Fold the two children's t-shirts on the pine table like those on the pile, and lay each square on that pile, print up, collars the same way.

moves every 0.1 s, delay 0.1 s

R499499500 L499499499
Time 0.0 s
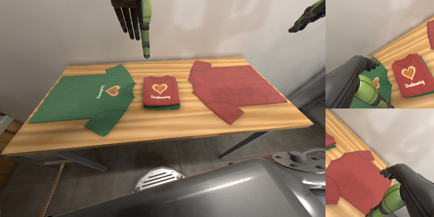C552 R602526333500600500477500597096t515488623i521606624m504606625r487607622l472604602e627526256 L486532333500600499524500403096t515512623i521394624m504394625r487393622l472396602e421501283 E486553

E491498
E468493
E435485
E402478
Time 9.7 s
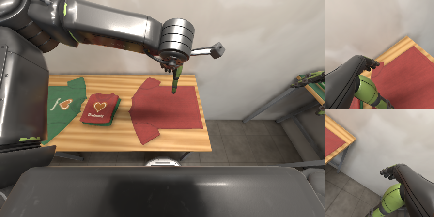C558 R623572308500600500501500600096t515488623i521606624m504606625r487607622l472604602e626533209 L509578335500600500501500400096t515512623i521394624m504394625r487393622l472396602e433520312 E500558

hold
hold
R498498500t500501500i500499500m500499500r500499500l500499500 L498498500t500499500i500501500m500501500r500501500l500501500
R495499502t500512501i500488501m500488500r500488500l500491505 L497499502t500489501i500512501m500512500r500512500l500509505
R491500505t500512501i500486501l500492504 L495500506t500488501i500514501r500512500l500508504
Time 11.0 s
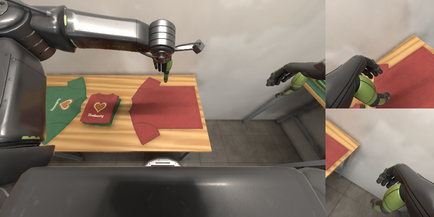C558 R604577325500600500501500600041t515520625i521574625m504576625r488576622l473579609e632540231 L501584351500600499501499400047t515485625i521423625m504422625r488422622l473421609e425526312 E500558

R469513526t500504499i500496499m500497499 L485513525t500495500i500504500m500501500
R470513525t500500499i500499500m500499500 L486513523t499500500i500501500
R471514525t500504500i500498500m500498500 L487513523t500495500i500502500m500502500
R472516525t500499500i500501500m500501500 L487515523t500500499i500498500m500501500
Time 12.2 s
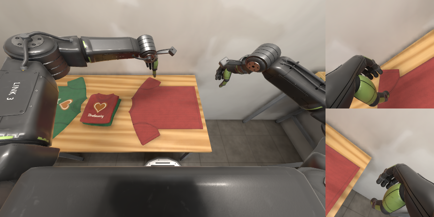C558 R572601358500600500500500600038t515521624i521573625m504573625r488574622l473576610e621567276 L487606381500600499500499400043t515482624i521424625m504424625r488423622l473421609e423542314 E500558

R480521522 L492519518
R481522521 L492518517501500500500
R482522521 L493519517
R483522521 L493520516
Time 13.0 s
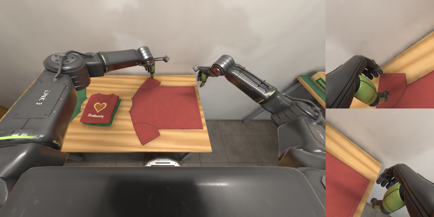C558 R558623377500600500500500600038t515521624i521573625m504573625r488574622l473576610e604579291 L482625396500600500500500400043t515482624i521424625m504424625r488423622l473421609e432555316 E500558

R489527514 L496522511
R491524513 L497519509
R493520510e486506508 L498516507
R494517508e488504507 L498513505
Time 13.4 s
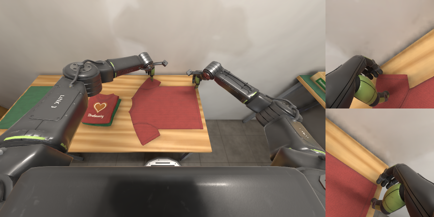C558 R554634383501600499500501600038t515521624i521573625m504573625r488574622l473576610e597583294 L481634400500600500500500400043t515482624i521424625m504424625r488423622l473421609e438562315 E500558

R495512506 L498510503
R496508504 L498506502
R498504502 L498504500
hold
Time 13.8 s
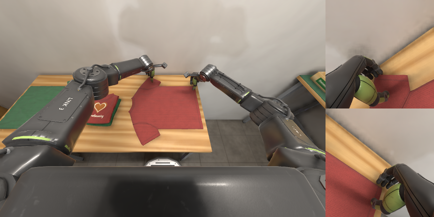C558 R553638385500600500500500600038t515521624i521573625m504573625r488574622l473576610e594584296 L480638402500600500500500400043t515482624i521424625m504424625r488423622l473421609e441564315 E500558

L500498498
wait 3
R499498498 L499498498
R499497498 L498497497
hold
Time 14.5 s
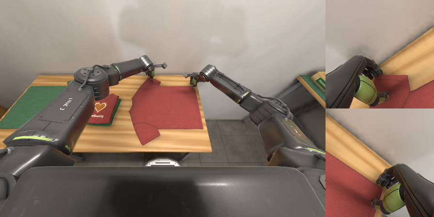C558 R553638385501600500500500600038t515521624i521573625m504573625r488574622l473576610e594584296 L480638402500600500500500400043t515482624i521424625m504424625r488423622l473421609e441564315 E500558

hold
hold
R499499499 L499499498
R499502500 L500503498
R499506500 L500506498
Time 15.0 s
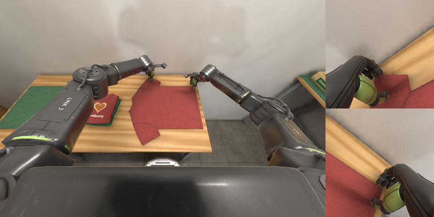C558 R553638385501600500500500600038t515521624i521573625m504573625r488574622l473576610e594584296 L480638402500600500500500400043t515482624i521424625m504424625r488423622l473421609e441564315 E500558

R499507501 L500507498
R499507501 L500506498
R499507501 L501507497
R499506500 L500506497
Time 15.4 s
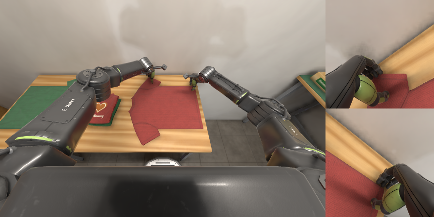C558 R553642386501600500500500600038t515521624i521573625m504573625r488574622l473576610e592586296 L480641402500600500500500400043t515482624i521424625m504424625r488423622l473421609e443567315 E500558

R499504500 L499504498
R499502499 L499503498
R499502498 L500502498
R500503499 L499502498
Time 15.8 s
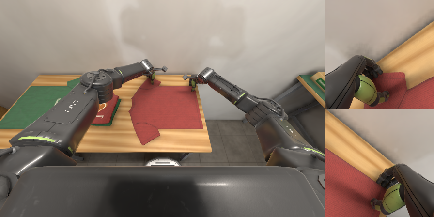C558 R552643387500600500500500600038t515520624i521573625m504573625r488574622l473576610e592586296 L480644402500600500500500400043t515482624i521424625m504424625r488423622l473421609e444569314 E500558

L499503498
Rt501501501 L499503499
L499503499
L499504498
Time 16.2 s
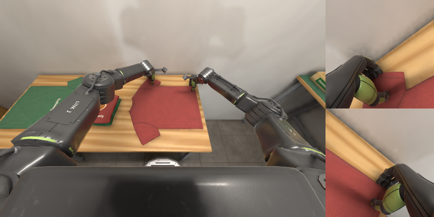C558 R552643387500600500499500600038t515520624i521573625m504573625r488574622l473576610e591586297 L480645403500600501500501400044t515483624i521424625m504424625r488423622l473421609e446569315 E500558

Lm500499500
L499503498
hold
Rt501501500
R500503498
hold
Lm500498500
Lm500498501
Lt501499500
hold
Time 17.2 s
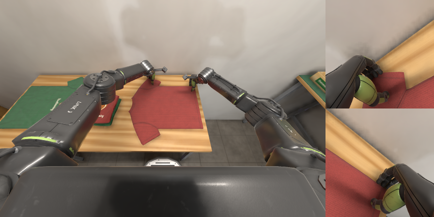C558 R552643387500600500499500600038t515520625i521573625m504573625r488574622l473576610e591586297 L480645403500600500500500400044t515483624i521424625m504424625r488423622l473421609e446569315 E500558

Rt501506499i500496500m500495500r500495500l500497500 Lt501495500i500505500m500504500r500505500l500507500
R500503498t500506500 L499502497t500495500m500505500
R500503497i500496500m500495500r500494500l500497500 L499502496i500505500m500505500r500505500l500506500
R500503496t500505500i500496500m500495500r500494500l500497500 L499503495t500495500i500505500m500505500r500505500l500506500
R500503496t501506500i500496500m500495500r500494500l500496500 Li500505500m500505500r500505500
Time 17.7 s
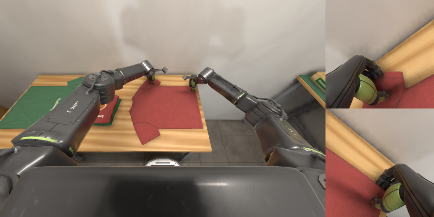C558 R552643387500600500499500600029t514524625i521568625m504567625r488566622l473572610e592586297 L481645402500600501500501400035t514479624i521429625m504429625r488429622l473429609e445569315 E500558

R501503496t501506500i500496500m500495500r500494500l500496500 L498502495t501496500i500505500m500505500r500505500l500505500
R501503496t501506500i500496500m500495500r500494500l500495500 L498503495t501495500i500505500m500505500r500505500l500505500
Rt501506499i500496500m500495500r500494500l500495500 L499503496t500495500i500505500m500505500r500505500
R500503497t500506499i500496500m500495500r500494500l500494500 L499503495t500495500i500505500m500505500r500505500l500504500
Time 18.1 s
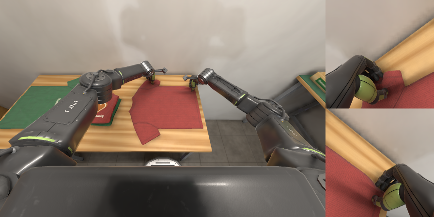C558 R552643386500600500500500600018t515529625i521562625m504561625r488559622l473566610e593586296 L481645401500600501500501400024t515475625i521435625m504436625r488436622l472436609e443569315 E500558

R500502496t500506500i500495500m500495500r500494500l500494500 Lt500494500i500505500m500505500r500505500l500504500
R500502496i500495500m500495500r500494500l500494500 L498503496t501494500i500505500m500505500r500505500l500504500
R500503497t500505500i500495500m500495500r500494500l500494500 L498503495t501494500i500505500m500505500r500505500l500504500
R500503497t500506500i500495500m500494500r500494499l500494500 L498503495t500494500i500505500m500505500r500506500l500504500
